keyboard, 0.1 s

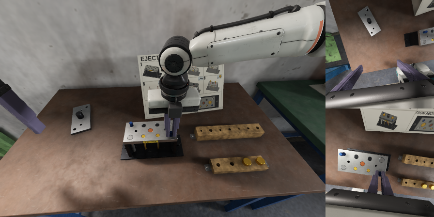R 28 367 256, 0 100 0, 100 0 7, 10. L -374 257 193, 0 100 0, 100 0 0, 128. Base. Camera 507, 0 71 71, 100 0 0

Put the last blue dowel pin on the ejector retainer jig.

R> z32
